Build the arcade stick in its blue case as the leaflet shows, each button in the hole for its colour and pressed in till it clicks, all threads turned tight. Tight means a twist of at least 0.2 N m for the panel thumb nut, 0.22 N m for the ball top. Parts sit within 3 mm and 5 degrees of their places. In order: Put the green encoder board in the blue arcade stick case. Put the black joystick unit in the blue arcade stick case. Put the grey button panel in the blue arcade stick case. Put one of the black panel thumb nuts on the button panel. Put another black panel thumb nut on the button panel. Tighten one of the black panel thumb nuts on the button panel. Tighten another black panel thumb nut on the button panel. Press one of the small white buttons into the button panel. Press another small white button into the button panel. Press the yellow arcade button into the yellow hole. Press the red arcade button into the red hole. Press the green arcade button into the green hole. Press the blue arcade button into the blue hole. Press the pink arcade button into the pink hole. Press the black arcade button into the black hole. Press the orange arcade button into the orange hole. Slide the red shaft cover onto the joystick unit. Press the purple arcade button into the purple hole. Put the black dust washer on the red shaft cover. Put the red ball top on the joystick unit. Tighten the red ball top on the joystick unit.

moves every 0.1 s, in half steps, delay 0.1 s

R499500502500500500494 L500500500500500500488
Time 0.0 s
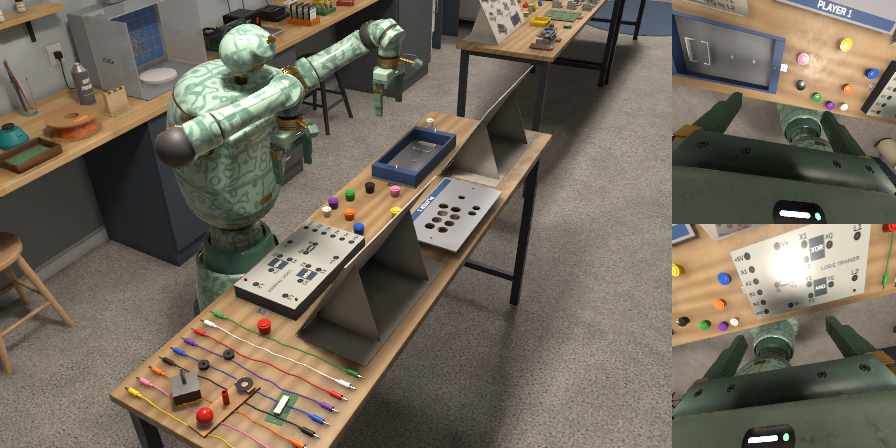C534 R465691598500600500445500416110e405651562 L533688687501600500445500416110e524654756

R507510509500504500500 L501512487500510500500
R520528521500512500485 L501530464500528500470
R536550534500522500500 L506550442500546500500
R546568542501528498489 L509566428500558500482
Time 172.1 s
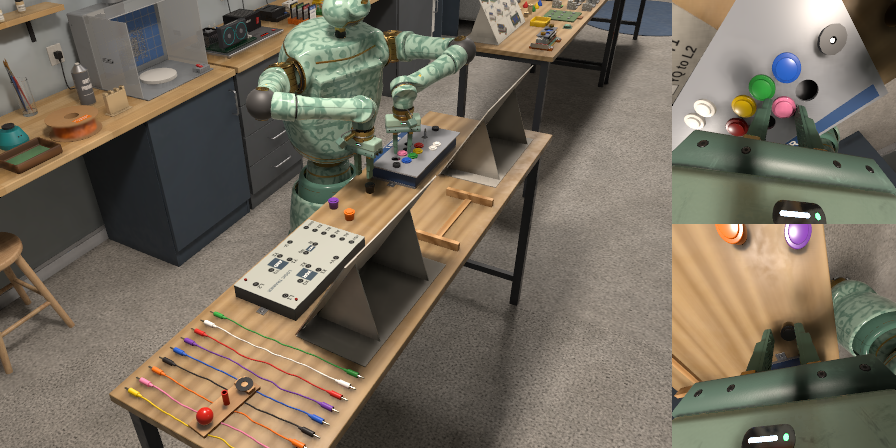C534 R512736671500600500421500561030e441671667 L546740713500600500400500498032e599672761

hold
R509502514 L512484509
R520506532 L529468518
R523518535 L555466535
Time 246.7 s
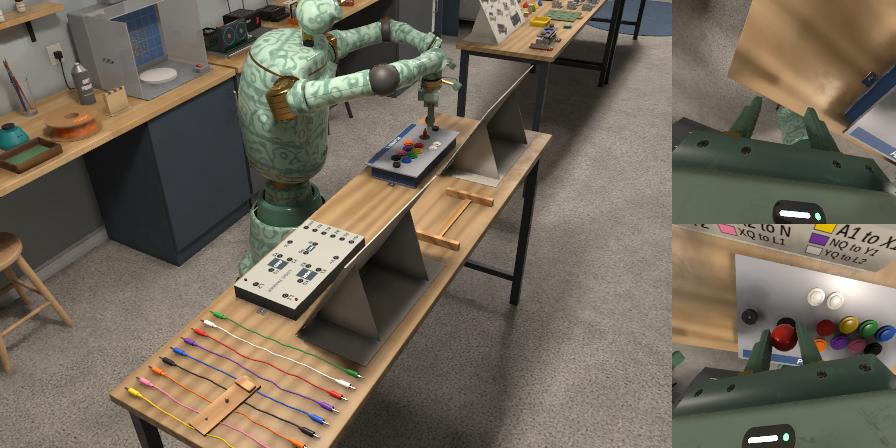C534 R572728741500600500486500401034e529665684 L578734802500600500476500403060e543683865

R477510504
R480508503
R487508501
R496508500499500502500
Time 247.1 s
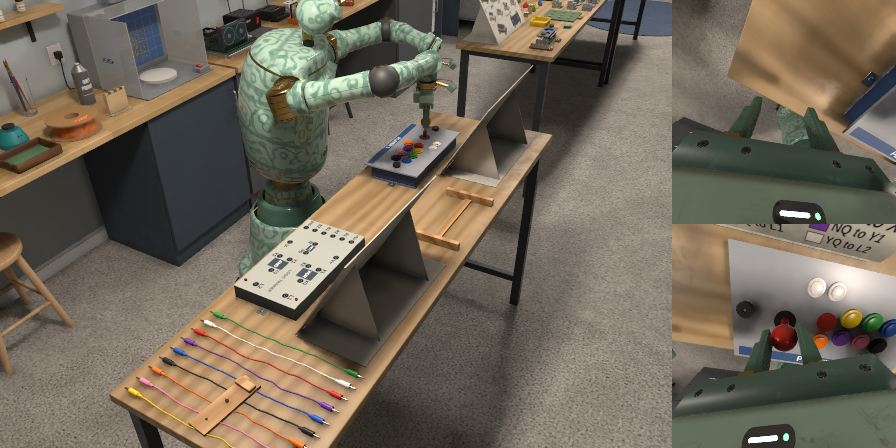C534 R568729742501600500486500401034e528665682 L578734802500600500476500403060e543683865

R498510499
R497510501
R498506499
L500500500
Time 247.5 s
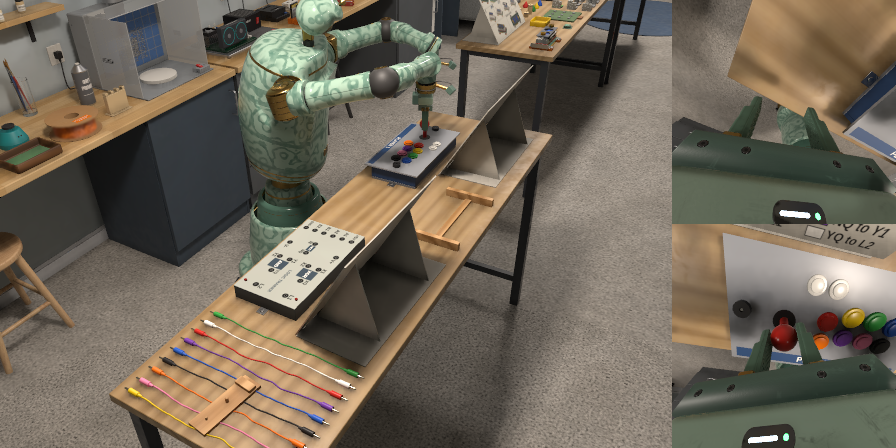C534 R567731742500600500486500401034e529666682 L578734802500600500476500403060e543683865

hold
hold
R500506500500508500500
R500506500500546500500
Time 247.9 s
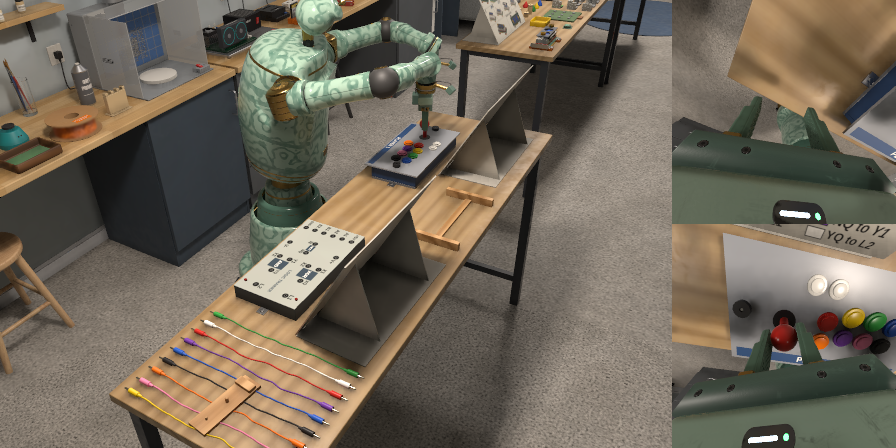C534 R567731742500600500486500401034e529666682 L578735802500600500476500403060e543684865

R498504499500588500500
R498504499502608501500
R498504499502612501500
R498502499499612502500
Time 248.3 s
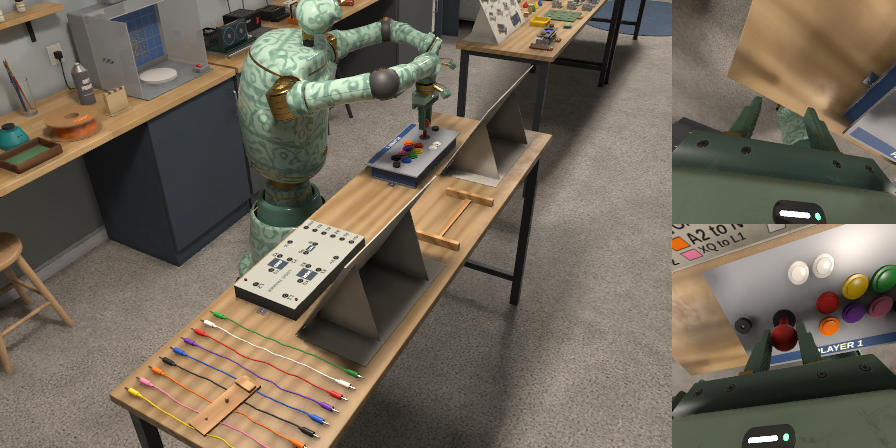C534 R567731742500600500437500422034e529667682 L578735802500600500476500403060e543684865

R500504500499612502500
R500504500500612500500
R498502499500612500500
R498502499500612500500
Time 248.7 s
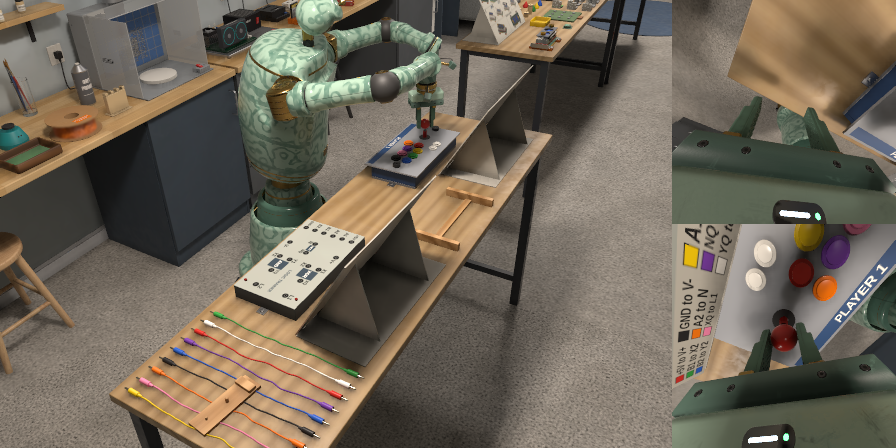C534 R567731742500600500400500494034e529669682 L578734802500600500476500403060e543684865

R498504499500614500500
R498504499500612500500
R498504499500612500500
R500502500501614503500
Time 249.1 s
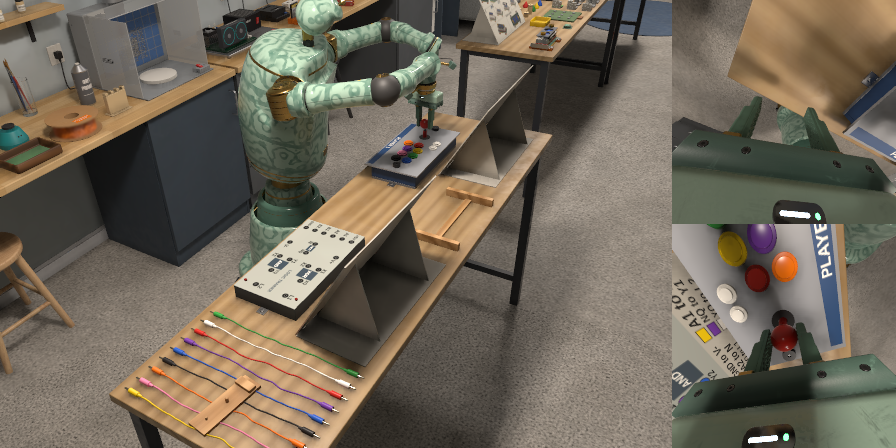C534 R567731742501600500428500569034e529672681 L578734802500600500476500403060e543684865

R500502500501612503500
R498504499500612500500
R498502499500612500500
R498500499500612500500
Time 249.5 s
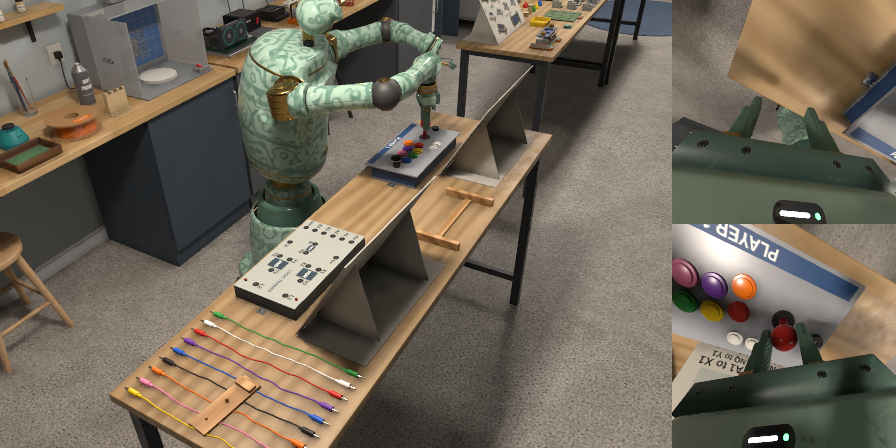C534 R567731742500600500503500600034e530675681 L578735802500600500476500403060e543684865

R500500500500610500500
R498502499499610502500
R498502499499610502500
R498504499500612500500
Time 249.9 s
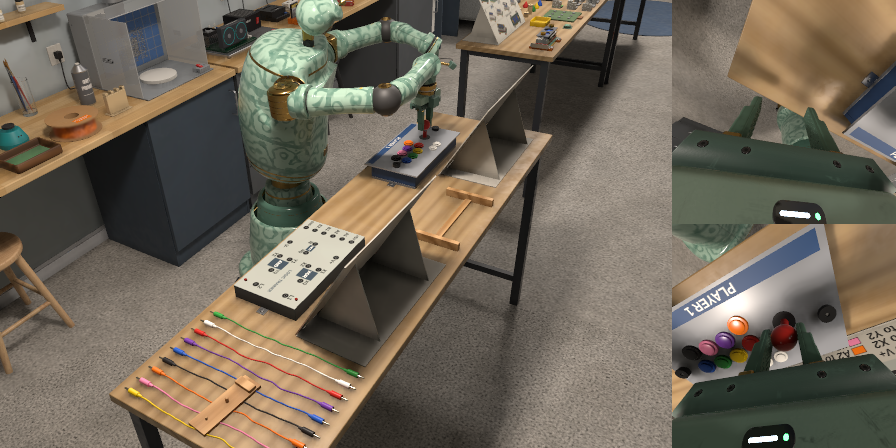C534 R567732742500600500576500565034e530679680 L578735802500600500476500403060e543684865

R500504500500612500500
R498504499500610500500
R497504501500610500500
R497504501500612500500
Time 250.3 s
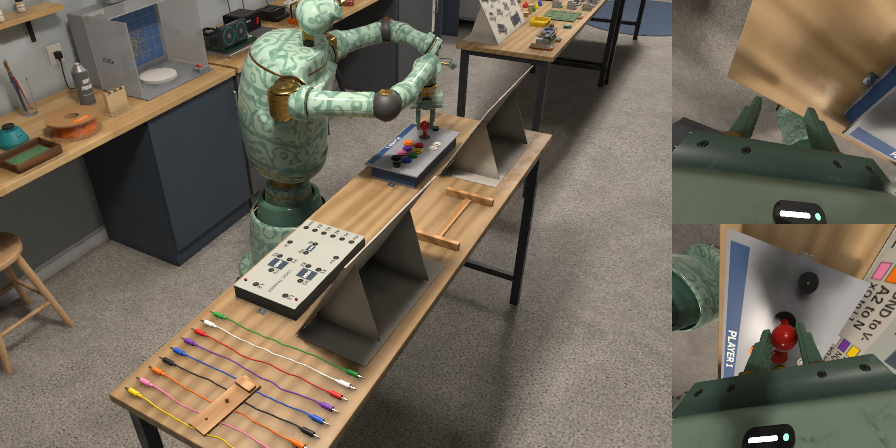C534 R568732742500600500599500488034e530684681 L578734802500600500476500403060e543684865

R498504499499604502500
R496504499499564502500
R496504499500522500500
R496504499500504500500
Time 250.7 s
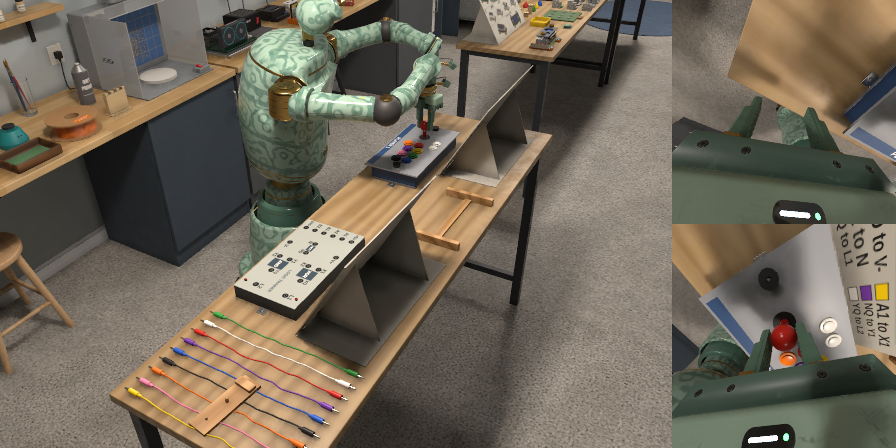C534 R568732742500600500568500427034e530688681 L578735802500600500476500403060e543684865

hold
R498500499500492500510
R498502499500450500500
R497504501500406500500
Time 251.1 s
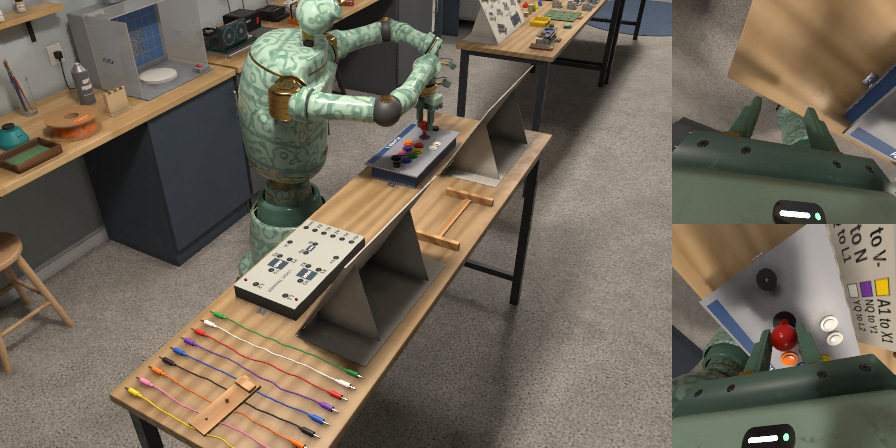C534 R568732742500600500568500427038e530688681 L578735802500600500476500403060e543684865

R497502501500386500500
R500498500498382499500
R500498500498382499500
R498498499500382500500
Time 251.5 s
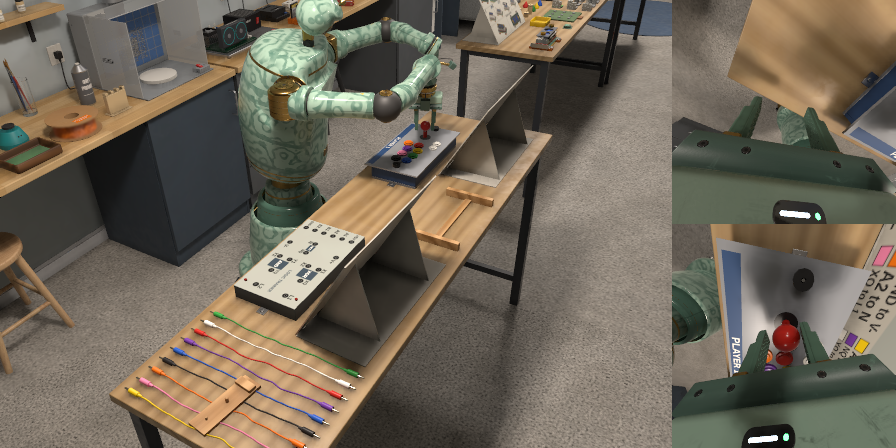C534 R567733742500600500600500496044e530683681 L578735802500600500476500403060e543684865

R498498499501382498500
R500498500501384498500
R500498500500382500500
R500498500500384500500
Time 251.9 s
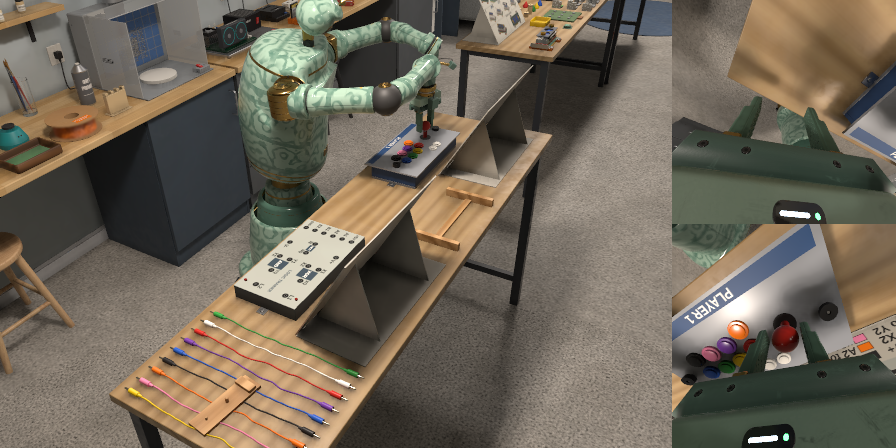C534 R567733742500600500567500575044e530678680 L578735802500600500476500403060e543684865

R498498499500384500500
R498498499501382498500
R499498502501382498500
R500498500500384500500
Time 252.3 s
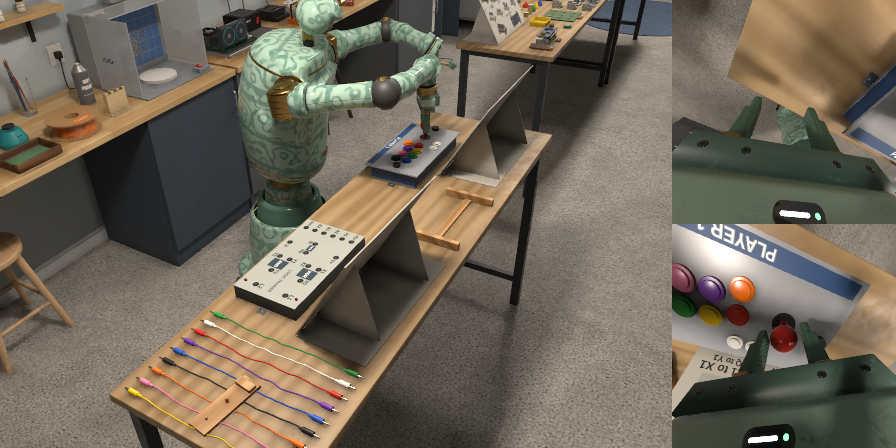C534 R567733742500600500485500599044e530673681 L578735802500600500476500403060e543684865

R500498500498382499500
R500498500501382498500e499492502
R497498501500382500500
R498498499500382500500
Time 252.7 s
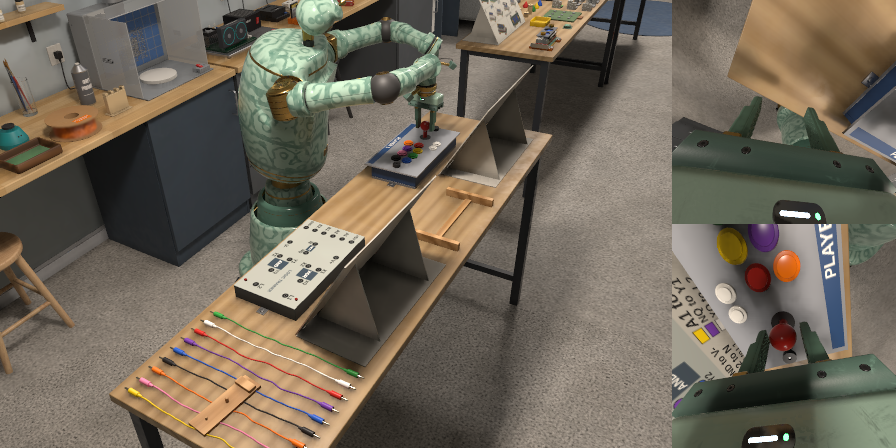C534 R568733742500600500414500552044e529670682 L578735802500600500476500403060e543683865

R500498500500382500500
R498498499500384500500
R498500499501382498500
R498500499501382498500
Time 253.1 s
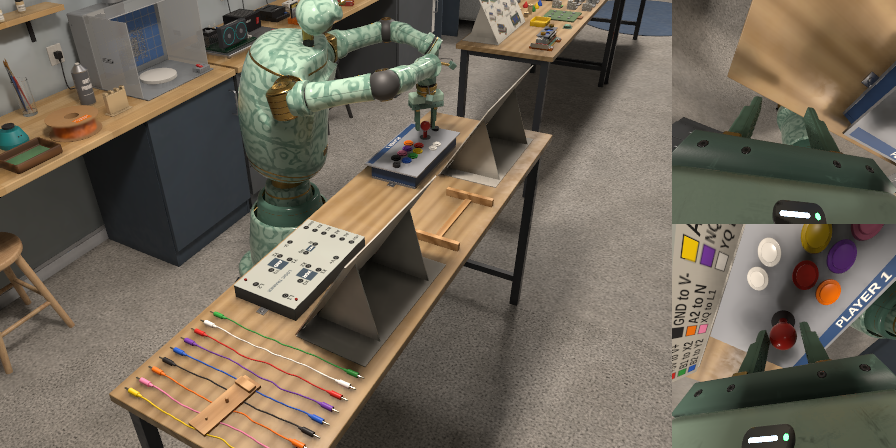C534 R568733742500600500406500467044e529667682 L578735802500600500476500403060e543683865

R500498500498384499500
R499498502498400499460
R499498502500480500460
R498498499500568500464
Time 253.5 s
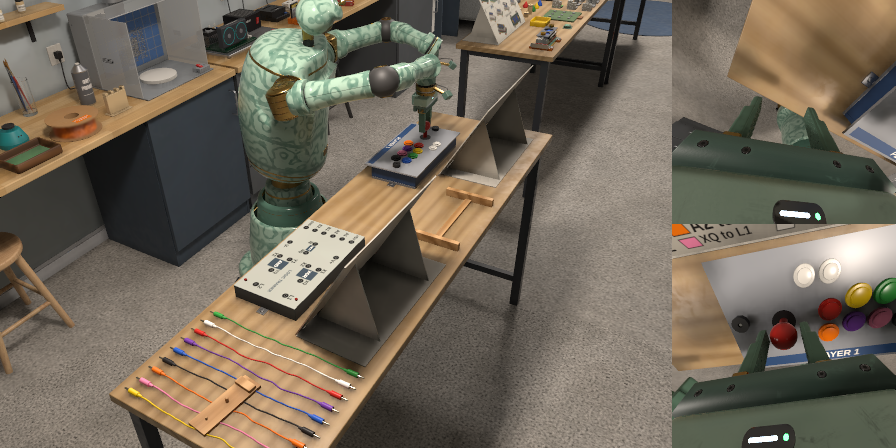C534 R567733742500600500461500408036e528665683 L578735802500600500476500403060e543683865

R498498499500610500500
R498498499502618501500
R498498499502618501500e504518495
R498498499499618502500
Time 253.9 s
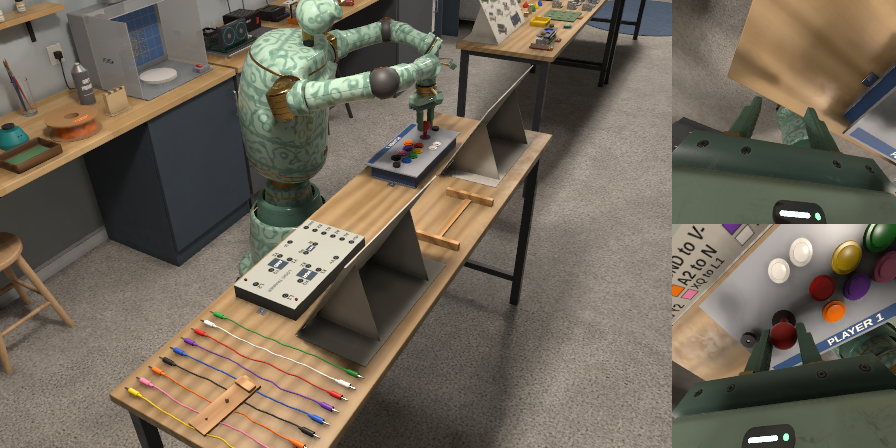C534 R568733742500600500413500451033e529666682 L578735802500600500476500403060e543683865

R498500499499618502500
R497500501502618501500
R496500500502618501500
R496500500501618503500
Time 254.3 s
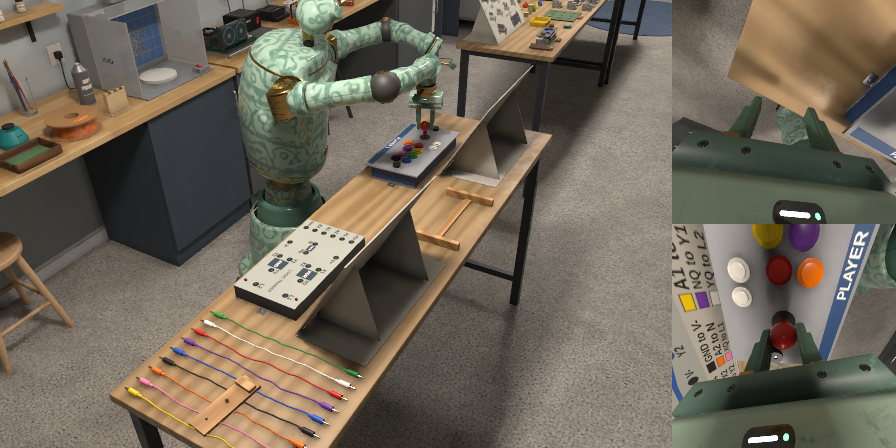C534 R568733742501600500407501536033e529670682 L578735802500600500476500403060e543684865

R496500500501618503500
R496500500502618501500
R497500501502618501500
R497500501501616503500e503524499
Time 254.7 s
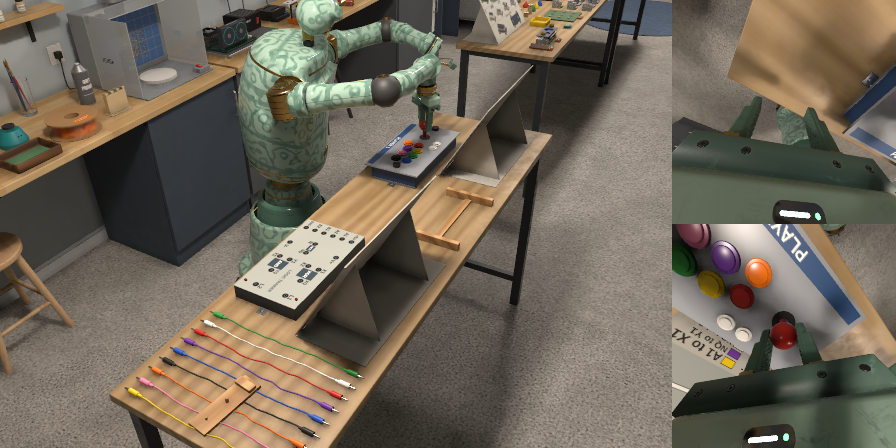C534 R568733741501600500469500595033e529672681 L578735802500600500476500403060e543684865

R497502503501618503500
R497502501500618500500
R497502501500616500500
R497502501500616500500
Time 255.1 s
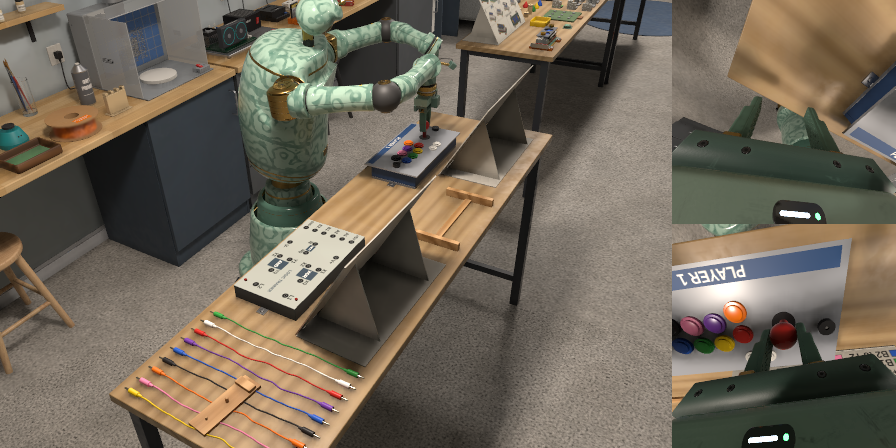C534 R568733742500600500553500585033e530676681 L578735802500600500476500403060e543683865

R497502501501618503500
R497502501501620503500
R497502501499618502500
R497502501499618502500e501532503
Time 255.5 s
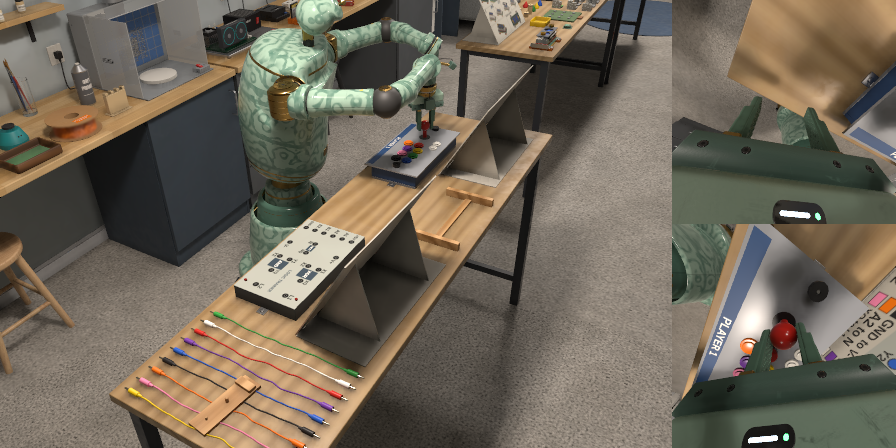C534 R568733742500600500599500513033e530681680 L578735802500600500476500403060e543683865

R497502501502618501500
R497502501502610501500
R497500501499568502500
R497500501499524502500
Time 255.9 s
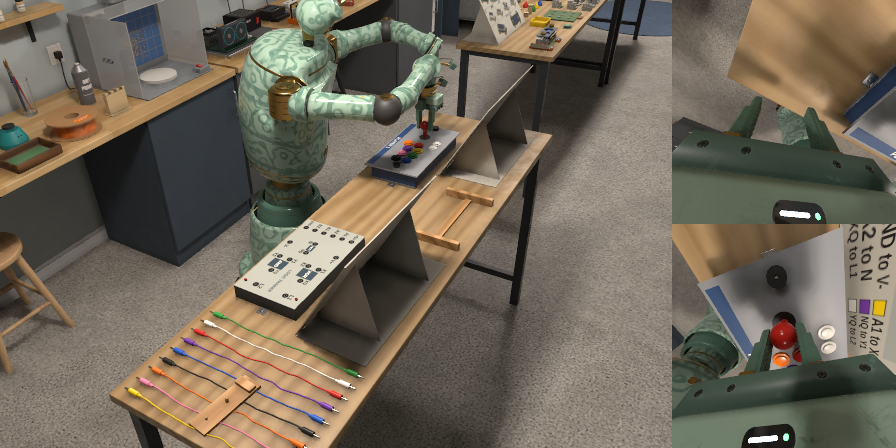C534 R568733742501600500575500434033e530687681 L578735802500600500476500403060e543684865

hold
hold
R497500501500452500511
R497500501500402500500
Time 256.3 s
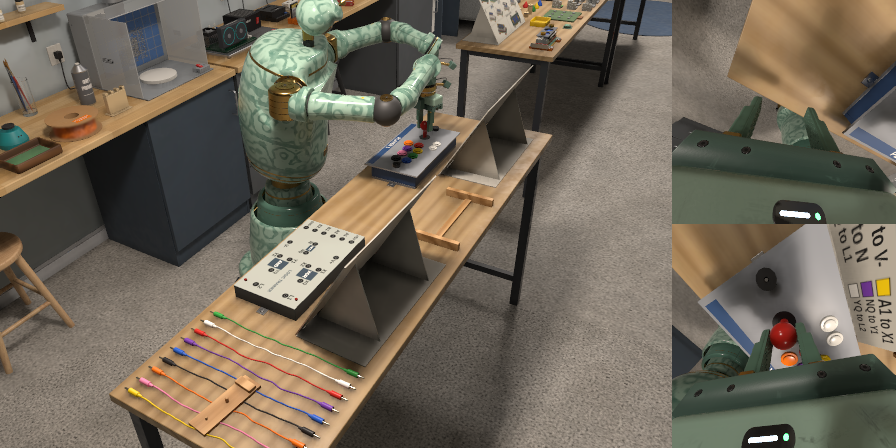C534 R568733742500600500567500426033e530687681 L578735802500600500476500403060e543684865

R500498500501384498500
R500498500500384500500
R500498500500382500500
R500498500500382500500
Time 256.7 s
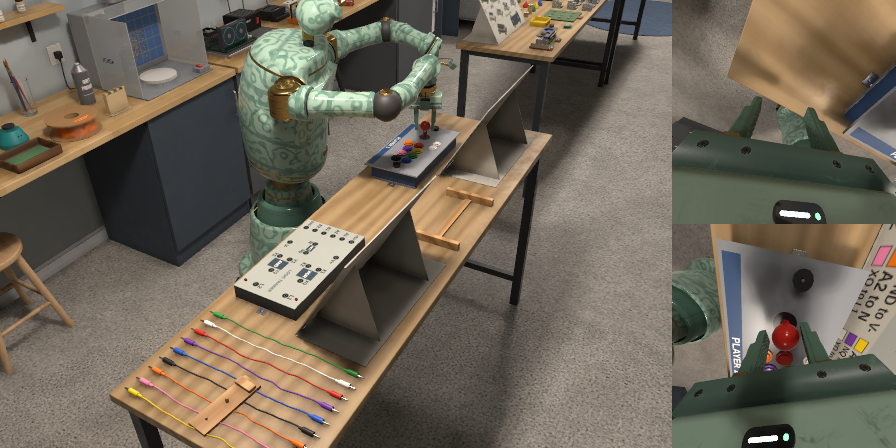C534 R567733742500600500600500496044e530682681 L578735802500600500476500403060e543684865

R498498499501384498500
R498496499501382498500
R498498499500382500500
R500498500500382500500
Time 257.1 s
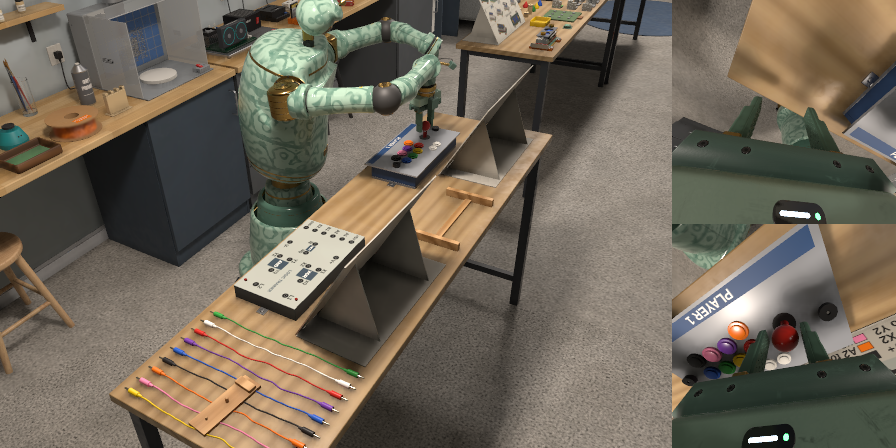C534 R567733742500600500567500574044e530677680 L578735802500600500476500403060e543684865

R500498500501382498500
R500498500501382498500
R498498499498382499500
R498498499498384499500
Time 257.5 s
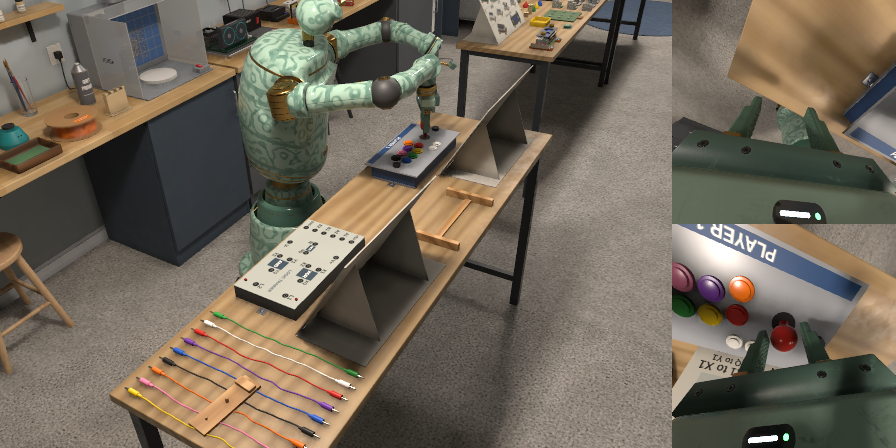C534 R567733742500600500485500599044e530673681 L578735802500600500476500403060e543684865

R500498500500384500500
R500498500500382500500
R497498501500382500500e498494499
R497498501501382498500
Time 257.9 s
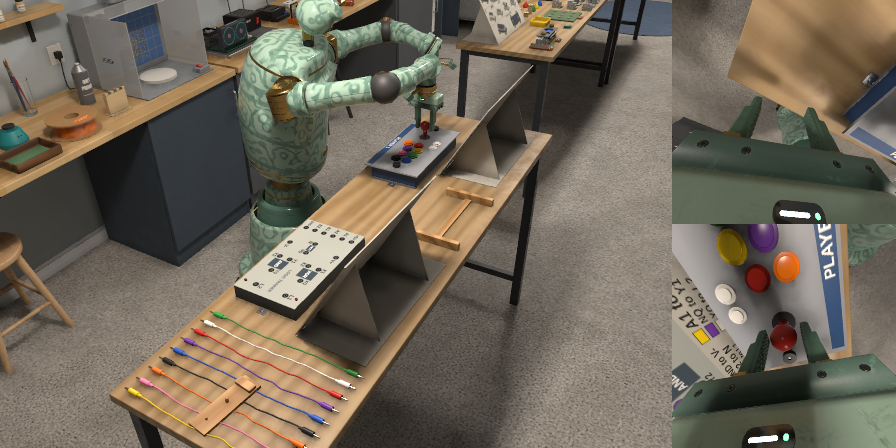C534 R568733742500600500414500552044e529669682 L578735802500600500476500403060e543684865

R500498500500382500500
R500496500500382500500
R500498500500382500500
R498498499500384500500
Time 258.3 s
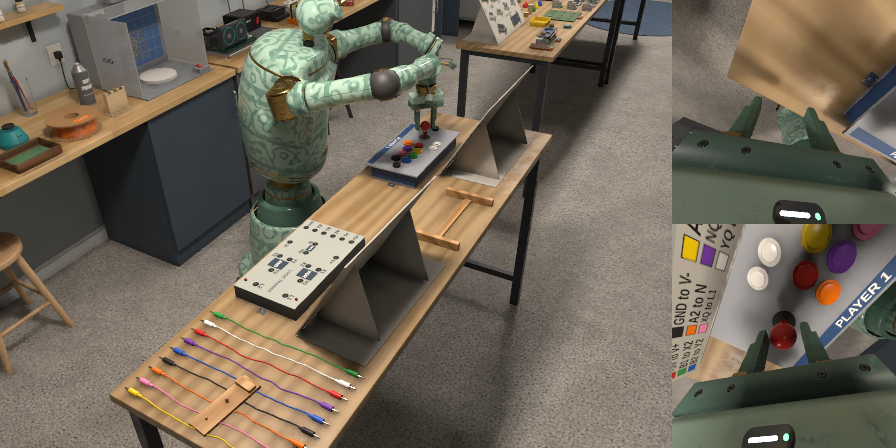C534 R567733742500600500406500467044e529667682 L578735802500600500476500403060e543684865

R498498499500382500500
R498498499499398497460
R500498500500480500460
R500498500500568500467
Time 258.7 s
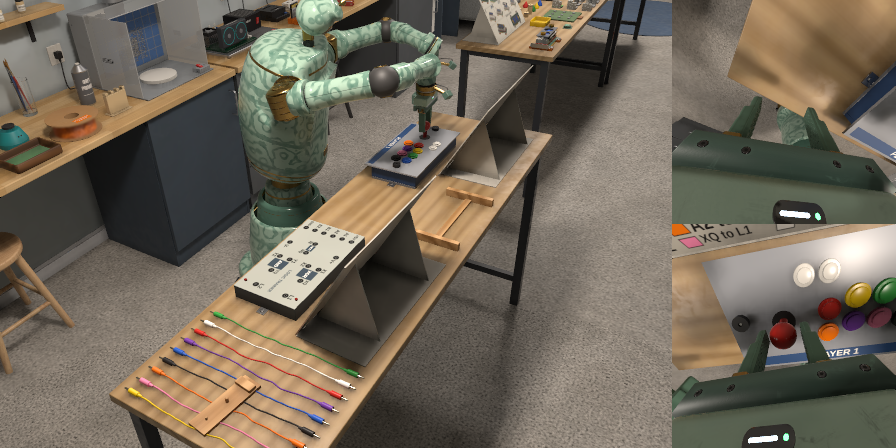C534 R567733742500600500461500408033e528665683 L578735802500600500476500403060e543684865

R499498502500610500500
R498498499500618500500
R498500499502618501500
R498500499502618501500
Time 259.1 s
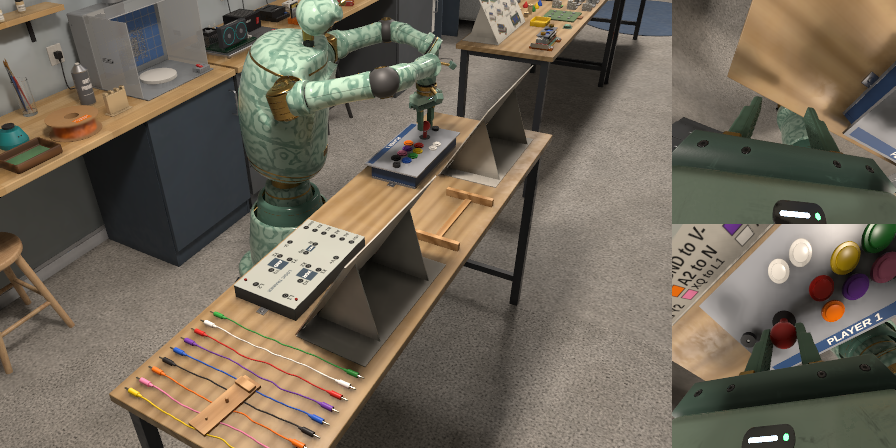C534 R568733742500600499413500451033e529666683 L578735802500600500476500403060e543684865

R497500501500618500500e502520494
R497500501500618500500
R496500500502616501500
R496500500501618503500
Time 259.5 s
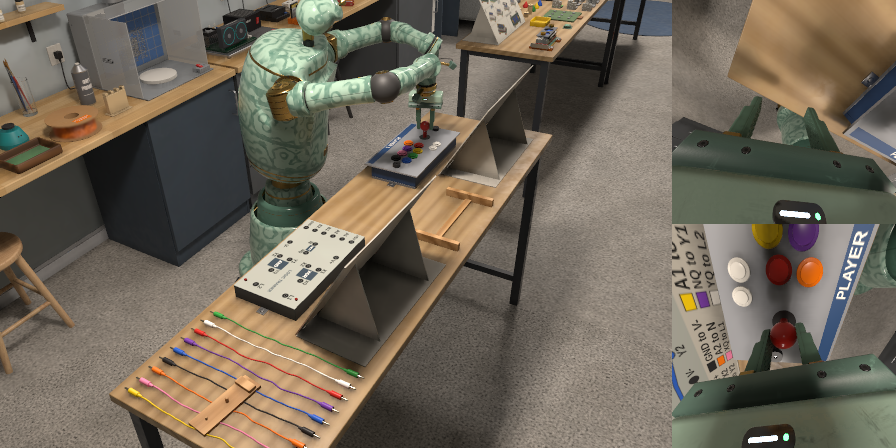C534 R568732742501600500407501536033e529669682 L578735802500600500476500403060e543683865

R496500500501618503500
R497500501501618503500
R497500501502616501500
R497502501502618501500
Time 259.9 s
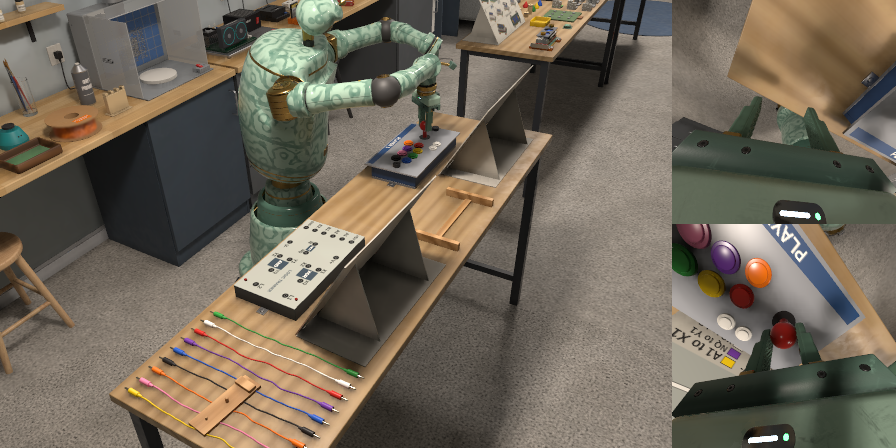C534 R568732742500600500468500595033e530672681 L578735802500600500476500403060e543684865

R497502501499618502500
R497502501501618503500
R496500500502618501500
R496500500500616500500
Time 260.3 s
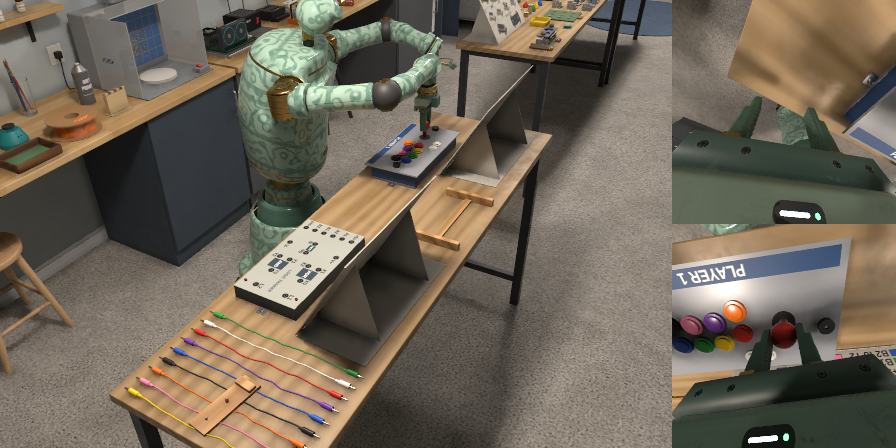C534 R568732742500600500553500585033e530676681 L578735802500600500476500403060e543684865

R497502501499616502500
R497502501501618503500e503530503
R497502501501618503500
R496502500501618503500
